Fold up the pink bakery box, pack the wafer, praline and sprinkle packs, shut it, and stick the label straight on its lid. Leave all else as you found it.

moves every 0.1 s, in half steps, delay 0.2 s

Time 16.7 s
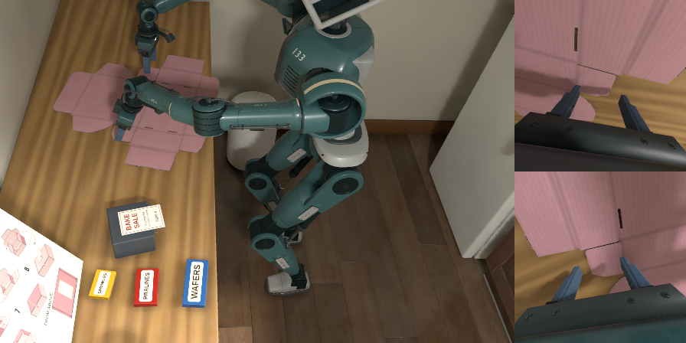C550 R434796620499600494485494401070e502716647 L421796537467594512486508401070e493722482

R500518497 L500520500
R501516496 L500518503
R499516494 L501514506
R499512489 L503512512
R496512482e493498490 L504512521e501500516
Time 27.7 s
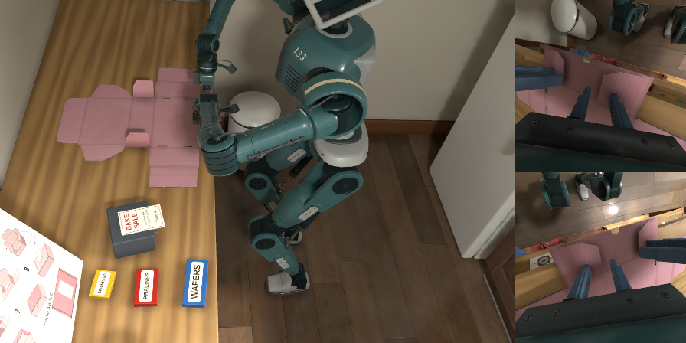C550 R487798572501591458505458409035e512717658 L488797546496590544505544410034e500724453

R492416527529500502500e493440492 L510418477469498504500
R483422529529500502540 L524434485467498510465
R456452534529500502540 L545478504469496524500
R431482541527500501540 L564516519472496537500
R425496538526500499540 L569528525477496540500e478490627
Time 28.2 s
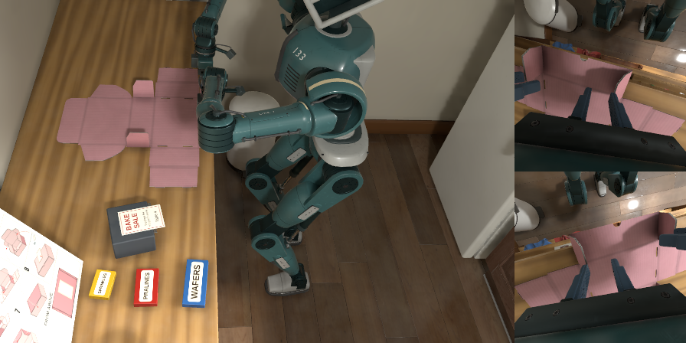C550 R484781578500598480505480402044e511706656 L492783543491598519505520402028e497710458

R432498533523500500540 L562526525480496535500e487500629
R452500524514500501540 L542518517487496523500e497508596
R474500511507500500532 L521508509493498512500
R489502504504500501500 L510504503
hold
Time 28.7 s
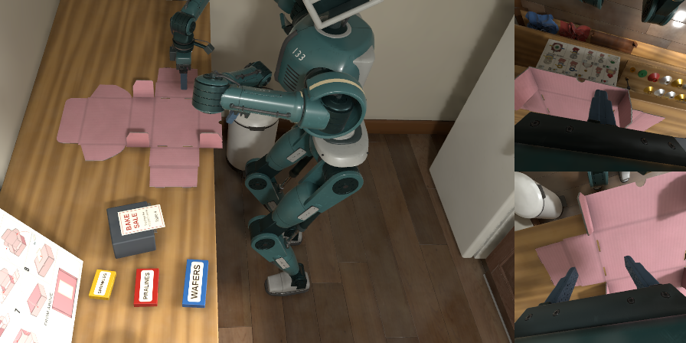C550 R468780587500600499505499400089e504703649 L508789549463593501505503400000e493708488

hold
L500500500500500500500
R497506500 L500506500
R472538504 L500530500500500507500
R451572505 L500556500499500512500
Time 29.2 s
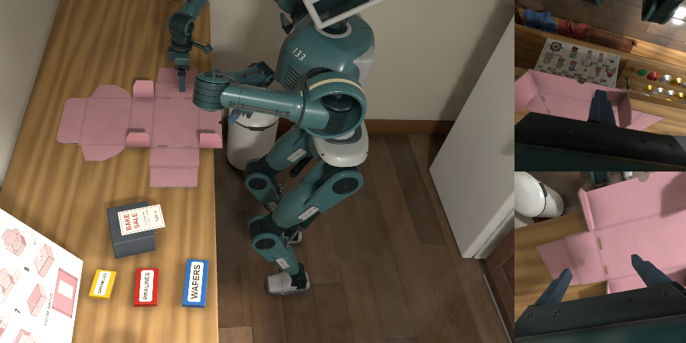C550 R467780587500600500505500400108e504703648 L508789549462593500505502400000e493708491

R458580506e475538471 L497566500499500514500
R478570503e483528479 L493562500499500514500e505568514
R492548501 L488552499500500510500e506576492
R498528499 L481542498501500508500e505558484
R498518499 L468524498e502526481
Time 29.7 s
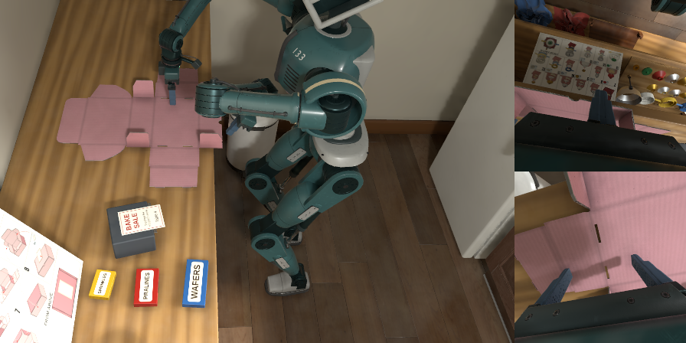C550 R458798588500600500505500400108e499710642 L508805549452588499505501400000e493720497

R500516500 L463508499
R500516500 L474502498
R502520501
R502528501
R502534501 L497498500
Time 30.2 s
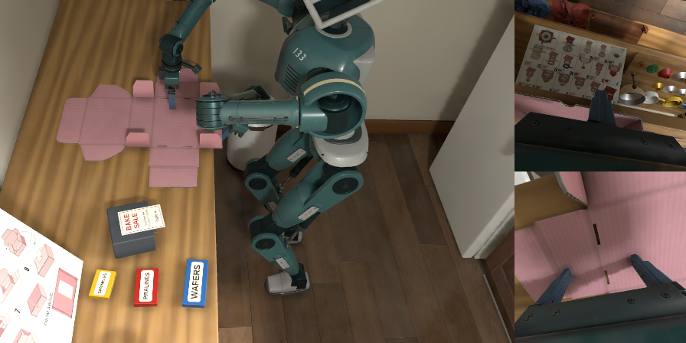C550 R458801587499600499505499400107e498713641 L501809548450586499505502400000e494727492

R502536501 L502482501
L503464502500500497500
L496450502500500493500
L486442499500500487500e494452475
L470440500501500483500
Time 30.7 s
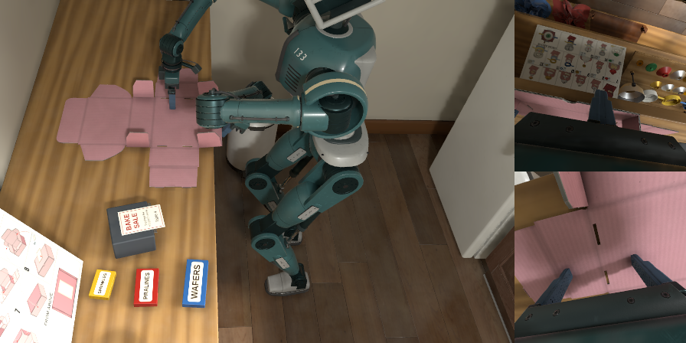C550 R458801587499600499505499400107e498714641 L502804548451587499505502400000e493725492

L457444500501500478500
L447456500501500476500
L443470499499500474500
L443484499501500476500
R503536502500500503500 L448494498502500481500
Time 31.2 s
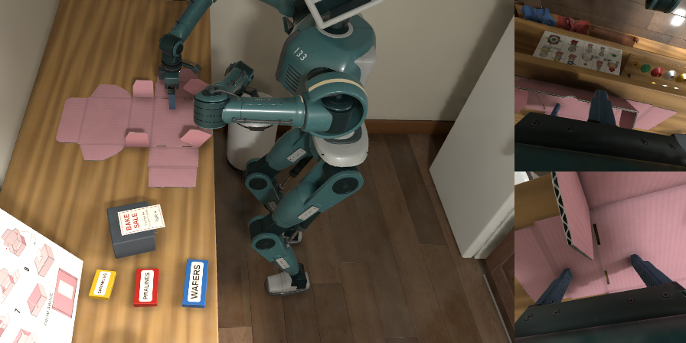C550 R458801587499600499505499400107e498714641 L494789548468595500505502400000e492713481

R503536502501500521500 L461500498500498490500
R505534504500500543500 L473504499500498497500
R508534503500498553500 L482502501
R510532503501498548500 L490500500
R510534503501498526500 L507492500500500500500
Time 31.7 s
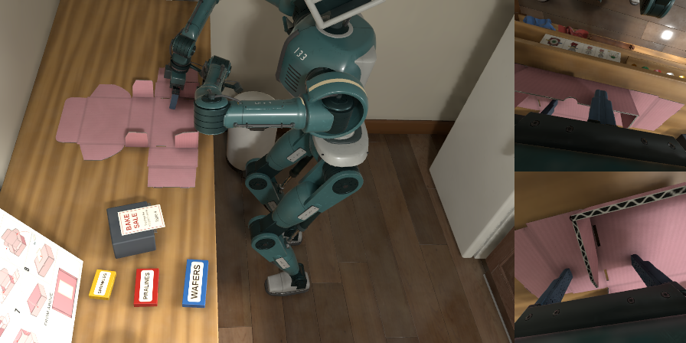C550 R458801587475597498504499400107e501712645 L485788547479598500506502400000e493713476

R510534503502498504500 L517480501
L488464493500500497500e503472487
Re492508491 L445456483500500493500e505470474
L409470473e506484469
L388492465500500500500
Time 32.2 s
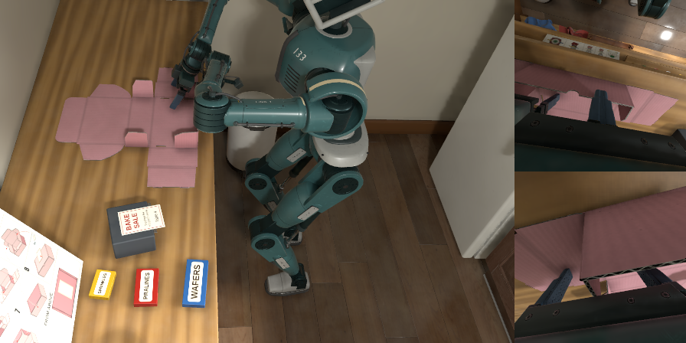C550 R458801587457590497504499400107e504714650 L485783547479598501505502400000e493710474

L381502464
L380502463500500503500
L381502462
L381504462499500504500e496510515
L381502464e493508532
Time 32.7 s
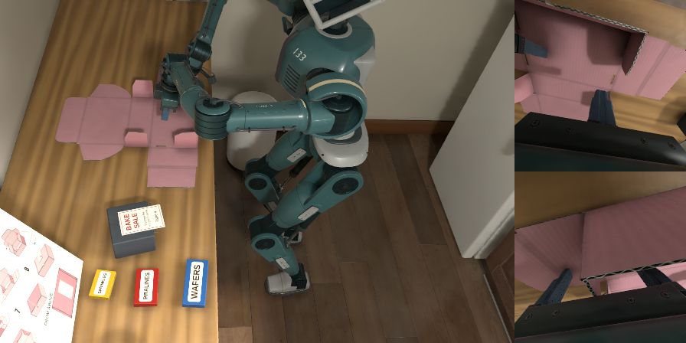C550 R458801587458591497504499400107e504713649 L453778536480598501505502400000e494710469

L383506466
L403522471500500503500
L430540479
L464566490
L493580500
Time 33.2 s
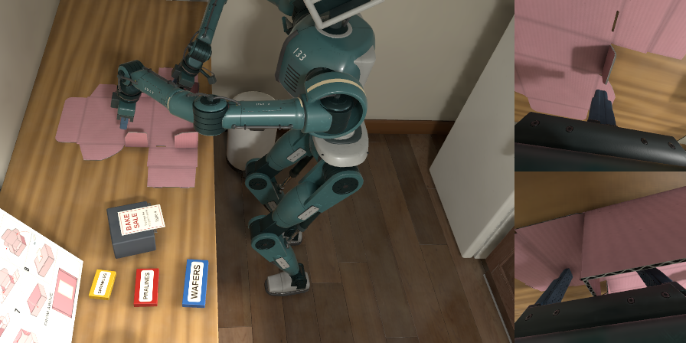C550 R458801587458591497504499400107e504713649 L424781526478598501506502400000e493715477

L515554504
L526514502499500502500
L529486502e500476467
L532476504
L538470506500500500500
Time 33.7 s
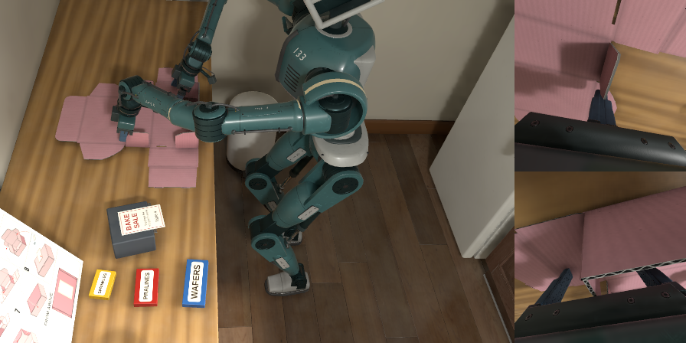C550 R458801587458591497505499400107e504713649 L424792525477597501506502400000e493722479

L546466505500500503500
R507536508 L559472505498500509500
L571482506497500513500
L584502506499500512500e512474459
L585520504498500509500
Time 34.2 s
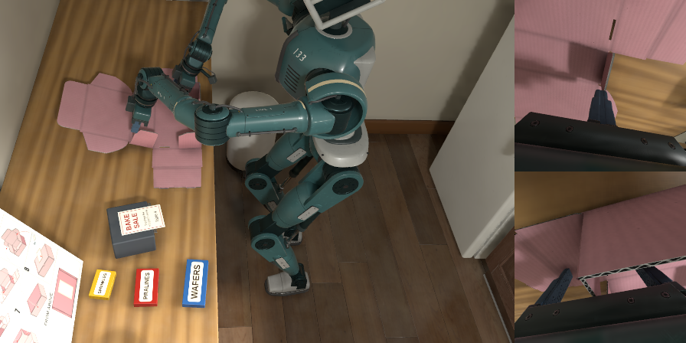C550 R458801587458591496507499400107e504713649 L436781526468595500506502400000e494713468

L576536503498500506500
R506534509502506497460 L562548502499500504500
R506532509502506497460 L543548500499500502500
R507528508502506497460 L524542498
R504528508502504497460 L508534496
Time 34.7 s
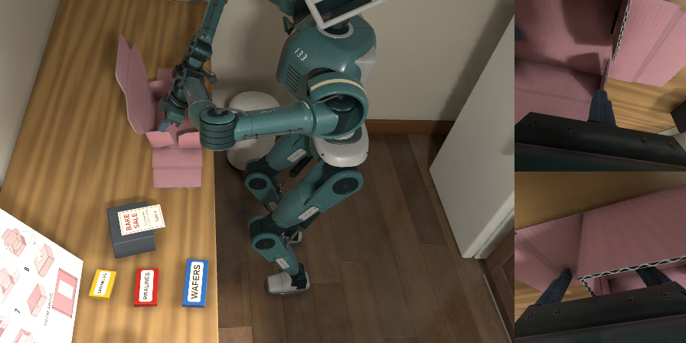C550 R458800587458591496507499400102e504713649 L456782527457590500505503400000e497709459

R504528508501502498461 L496526495
hold
R504528508
hold
hold
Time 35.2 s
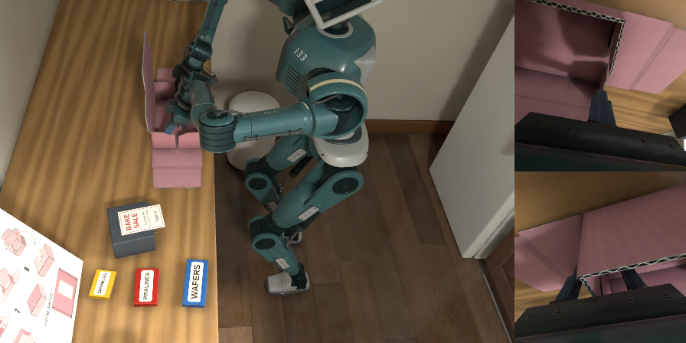C550 R459800587458591497505499400058e504713649 L459784528457590500505502400000e497710459

hold
R503524502501500498460
R503518502501500498460
R503514502501502498460
R500510503503502500460
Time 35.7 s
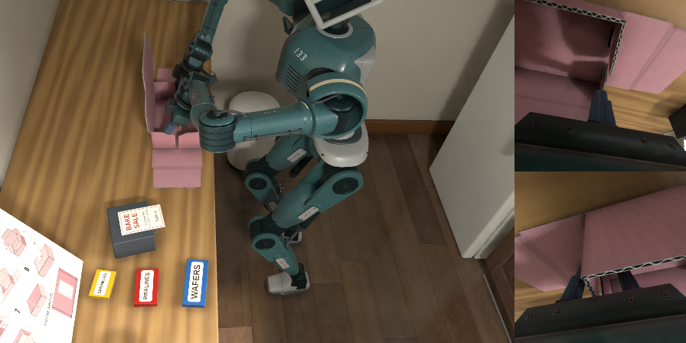C550 R459800587459591497506499400044e504713649 L459784528457591500505502400000e497710459

hold
L496514499
L495506504
L497496508
L504478511
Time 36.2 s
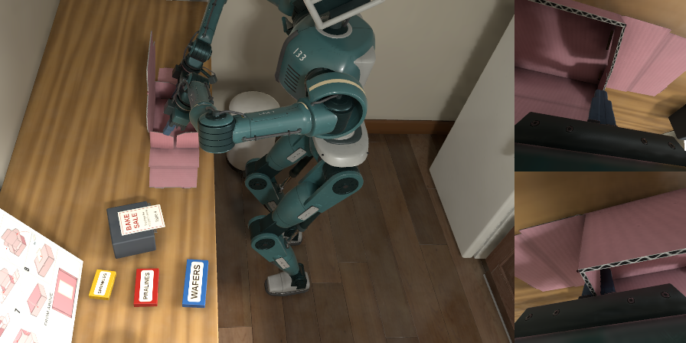C550 R459800587460591498505500400004e504713649 L458784527457590500505502400000e497711459

R500510507499500502500 L514462501501500498500
R500510507494500501500 L524466455508500483500e526474439
R501510506489500501500 L529478406516500467500e553482392
R501510506487500500500 L532486386519502459500
R501510506487500500500 L532488383519502459500
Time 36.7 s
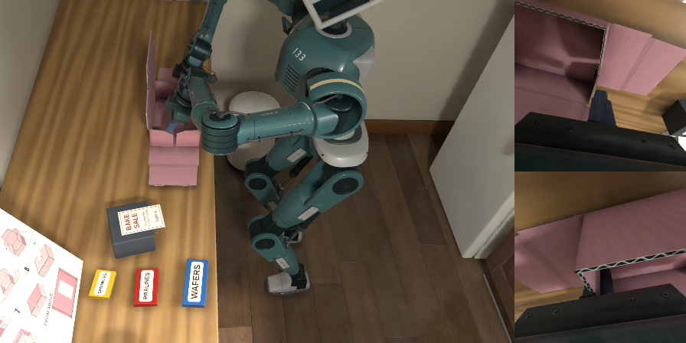C550 R459800587460591496505497400003e504713650 L461778525462593502505504400000e499707454

R501512506487500500500 L529496386518502463500
R501512506487500500500 L527510389519502469500
R501512506487500500500 L520536402517502481500
R501512506488500499500 L508560423515500494500e553530457
R501510506493500500500 L503574460514500498500e529526479
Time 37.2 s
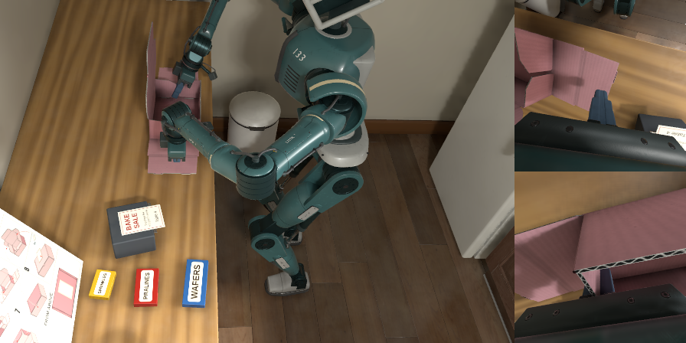C550 R459800587460590484505485401003e509714655 L470776493495598520507520402000e520710426

L500576493514500501500
L497560518519500502500
L498538536529500502500
L497522553540500503500
R501512506502500501500 L495510559546498502500
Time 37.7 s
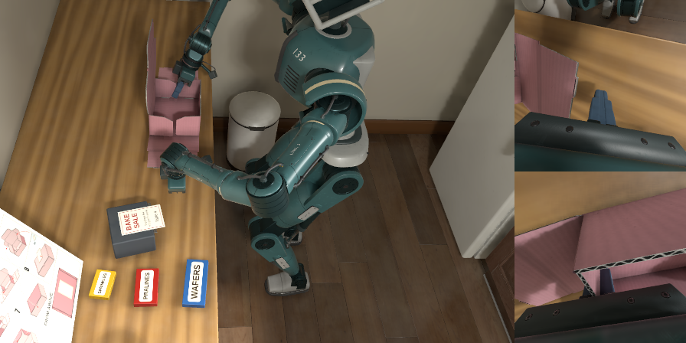C550 R459800587460589479505479402003e511715657 L471794485497592538507538408000e527718421

R500512503512500501500 L496486548533498503500
R500514503522500501500 L496462532518500503540
R500514503526500502500e467498467 L498452526507500500540
R500514503526500502500e465496463 L497456523503500500540
R501516506519502502500 L497458530504500501540
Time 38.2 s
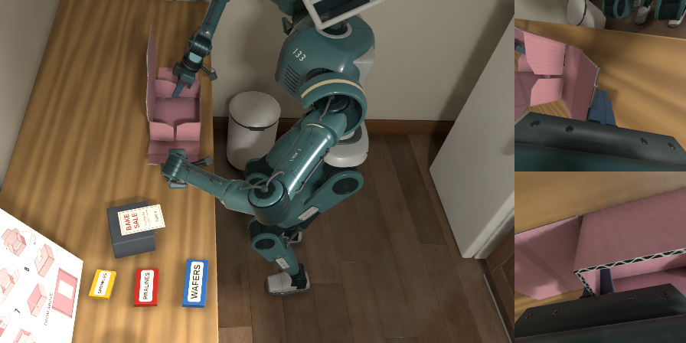C550 R459800587460591486505487401003e508714654 L470792497494578562506562422000e529725420

R501516506 L497464540506500499540
L495472549504500498540e476488515
L493480555503500500539
L494490561
L495500566
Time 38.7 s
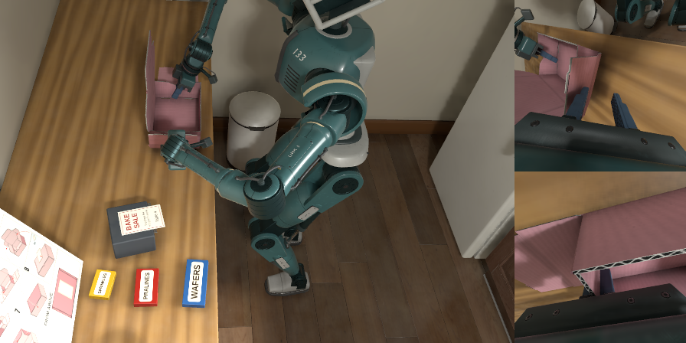C550 R459800587459591497505499400003e504713649 L469781508495575565506566425047e526722422

L495514566
L494522561500500500494
L495524552503500500500e471510531
L496524545500500500489e471502531
L498520539481500498500e459476544
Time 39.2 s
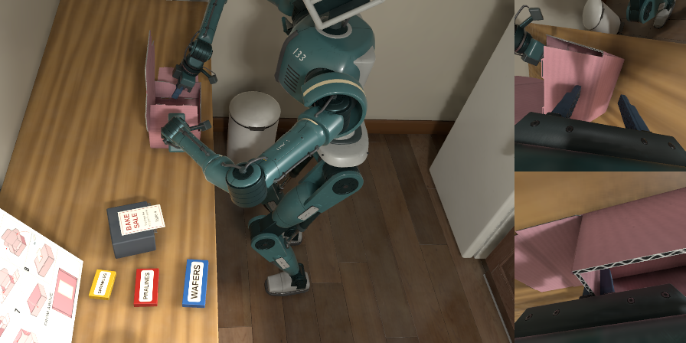C550 R459800587459591497505499400003e504713649 L467782525494574567506567426064e516723431

L497516530457500497494e443454567
Re496504499 L496516515447500497500e446446574
L496522502450500497493e453454575
L497524498452500496500e460464578
L496524495451500498500
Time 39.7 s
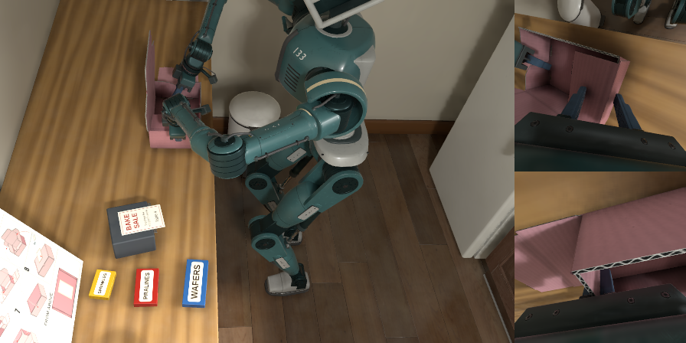C550 R459800587459591498505499400003e504713649 L467786532496590543507543410047e504716445

L498528493454500498500
L496534495458500498496
L495546494474498505500
L492552494489500511500
L495536494496500509500
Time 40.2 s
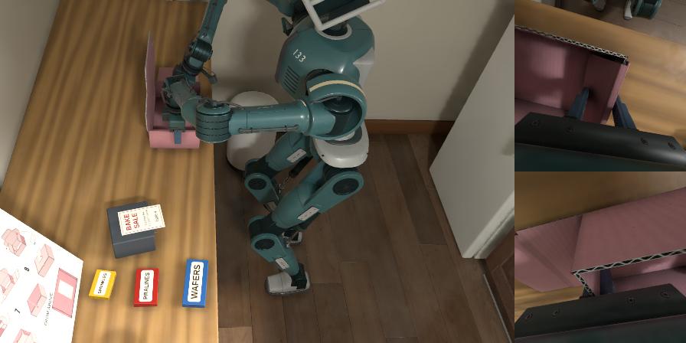C550 R459800587459591498505499400003e504713649 L467794532498600504508504400040e495709465

L497510498498500503460
L499498492500500500500
L499496484
R501516506503500500500 L500496477e504488485
L499496479
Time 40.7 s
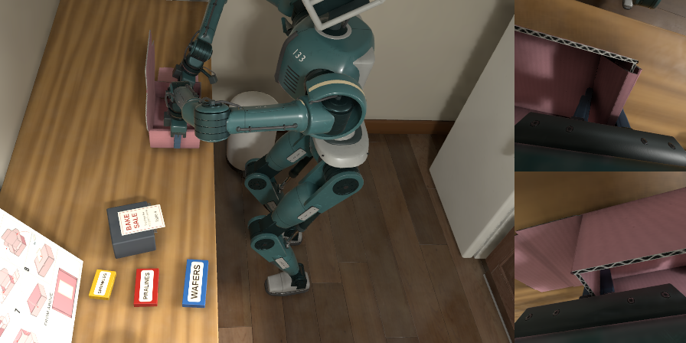C550 R459800587459591497505499400003e504713649 L466799531492600502508503400028e494711468

hold
hold
hold
L492498491500498520508
L487498490500498540500
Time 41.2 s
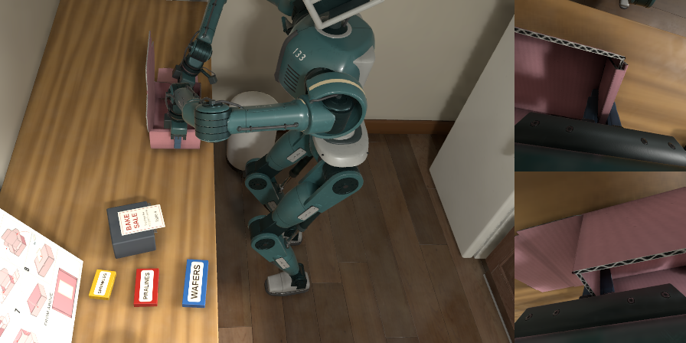C550 R459800586459591497505499400003e504713649 L466799528493600500507501400009e495710466

R501516511 L486498492498498546508
L489500494498498539500
L492506497501498528500
L495512496501500518500
L498522496e498510506
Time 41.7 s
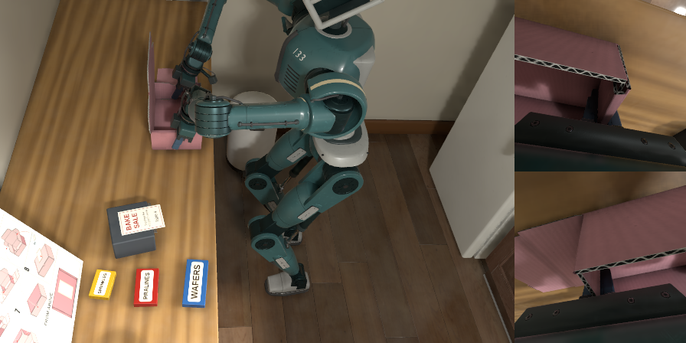C550 R459800586459591497506499400003e503713649 L464799527463593498508502400009e495707467

L502528497500500503500
L502526497
hold
hold
R502508507 L501514496500500503490
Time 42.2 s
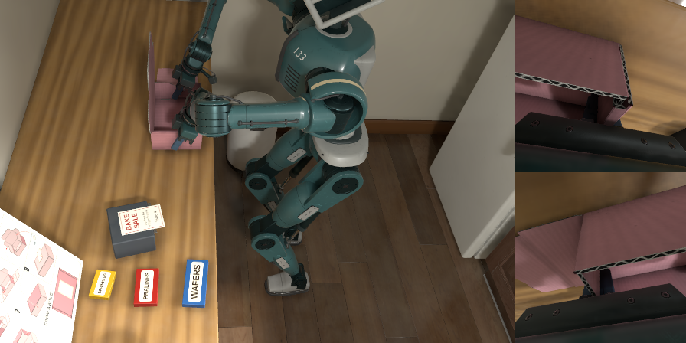C550 R459800586459591497506499400003e503713649 L464800527459591498508502400010e495707468

R501502498 L502506491
R505502471 L504504465
R505502441 L504504435e517504438
R503502427 L502504421e526516419
R503502427 L504506420e533520414
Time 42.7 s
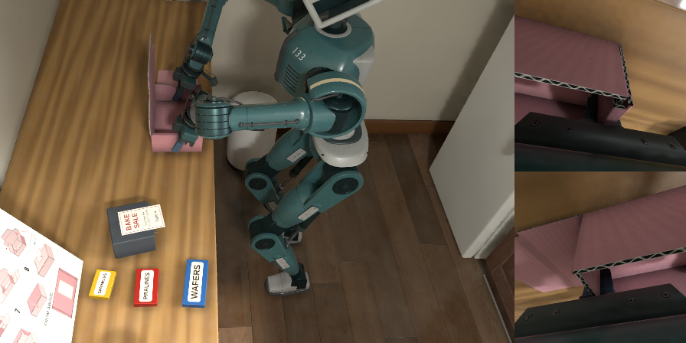C550 R460800582459591497506499400003e502713647 L465800523459591498508502400009e495707465

R505502428 L505504421e540524415
R504502432500502500517 L504506425e538514431
R503502460 L502506454e524504458
L501506483
hold
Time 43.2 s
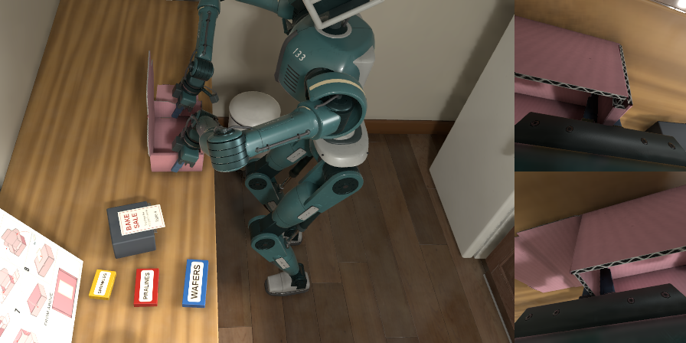C550 R461800562459591498505500400008e492716631 L466799503459591498508502400009e504710444

R500494500 L500506497
R506452499
R512408501 L500508497
R511400516498500496500e520438536 L500510497
R506414532497498488500
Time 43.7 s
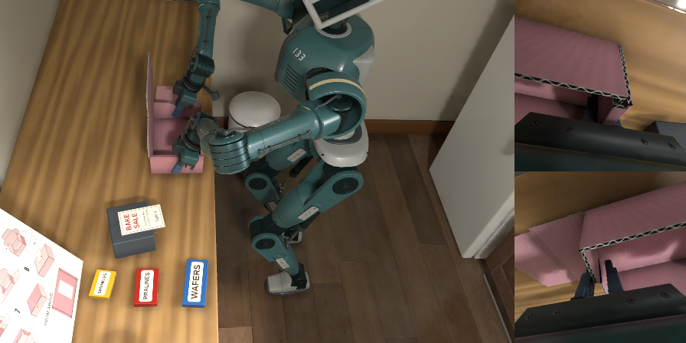C550 R462793562459591497505499400020e492714630 L466799503458591498508502400009e506710442

R500446566494496475500 L500512497505500504500
R496474598490496464500 L500512497510500503500
R493486608486496459500 L500512497513500503500
R492488610485494461480 L500512497513500503500
R494502606486494469500e554514554 L500512497513500503500
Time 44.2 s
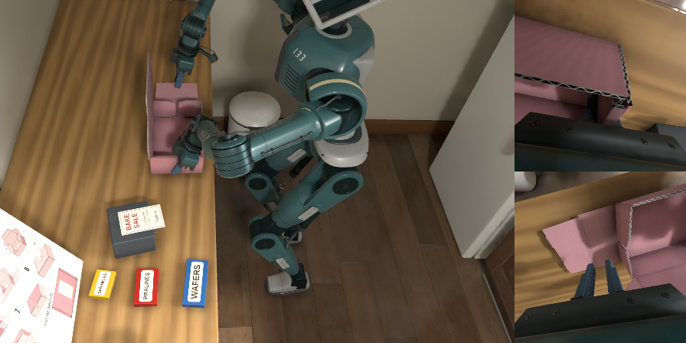C550 R463777576475597492507493400020e503704647 L466799502458591502508506401009e507710440

R496520600487496477500e546518542 L500512497513500503500
R496544585488498486500e535524530 L500512497515500504500
R494564564488498496500 L500512497513500503500
R497572530486500499500
R500570500486500499500
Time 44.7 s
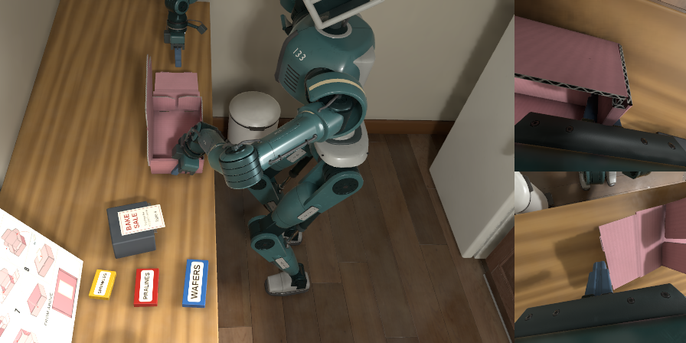C550 R461782605502597476507476403000e517708662 L466799502457589515508521402009e512712434

R500552477483500499500
R501530463474500498500 L498512499502500501500
R503520450461500498500
R504512442454500498500 L498512499499500502500
R502488454467500497500 L498512499489500501500e483496519
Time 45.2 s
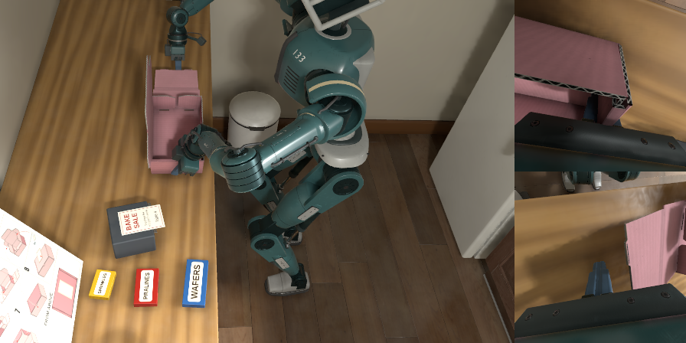C550 R461795601503590456507456410000e518717663 L466799502457589517508523403009e513713433

R500462467483500499540 L500514500477500500500
R499452474493500500540 L499514502473500499500
R501456476497500500540 L498516499474500501500
R500458470497500500540 L498514499484500501500
R502464461494500498540
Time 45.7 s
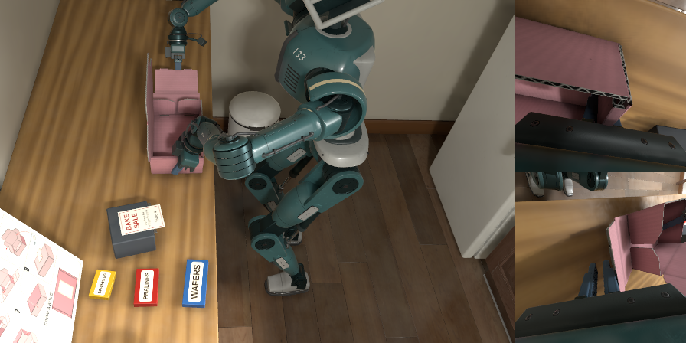C550 R462788591504579438506438422016e519720663 L466799502458591503508507401009e508710439

R502472451494500498540e483486489
R503480444497500500533e479488484
R502490438e475496481
R503500434
R503512437
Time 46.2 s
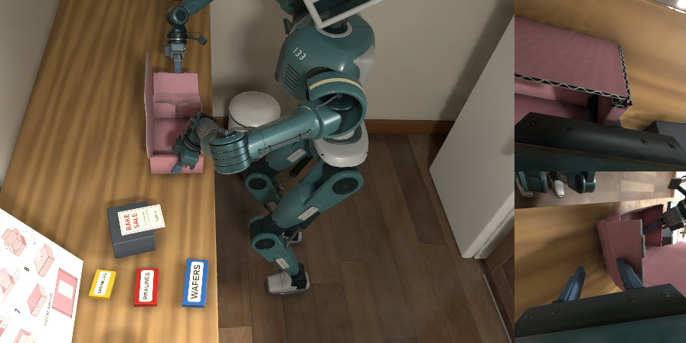C550 R463780579504576436506435424061e516717661 L466799502458591499508502400009e506710442

R503520440500500500491
R503524447496500499500
R502522454498500499489
R502518461520498500500e462476461
R502516468542498502495e445446440
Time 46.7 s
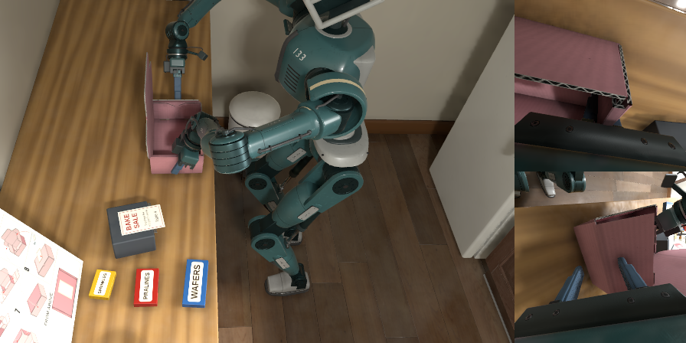C550 R464783563504575434506434425059e508719654 L466799502459591498508502400009e505710443

R501518483550500503500e446442429
R498522496550502503493e455446428
R497524500548500504500
R498524503548500504500
R496528505546500505500
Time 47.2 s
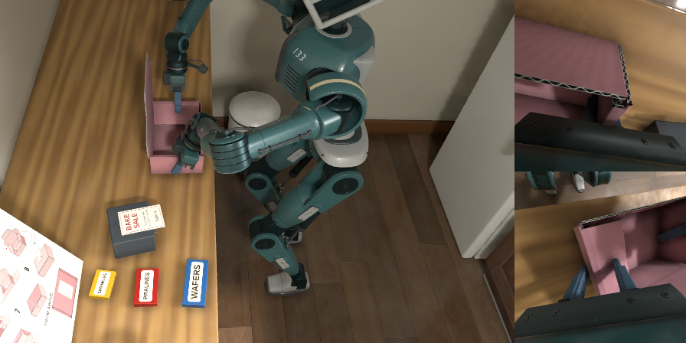C550 R465788557502594467507467406045e497708638 L466799502459591498508502400009e505710442

R495534506541500506495
R492546507526500509500
R491552506509500512500
R493532502501500508500
R496510502500500503460
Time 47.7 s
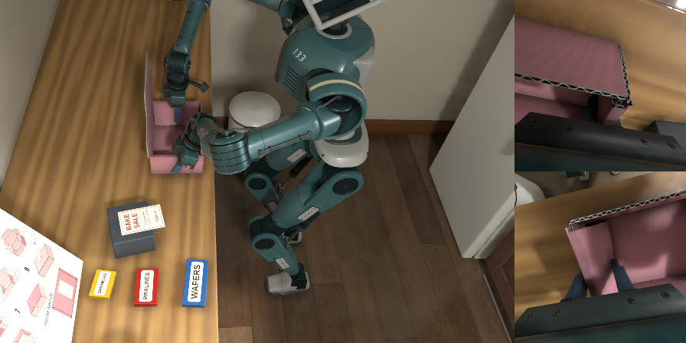C550 R464797558496600499508499400040e489704620 L466799502459591498508502400009e505710443

R498498509e502490504
R497496518
R497496523
R497496520
hold
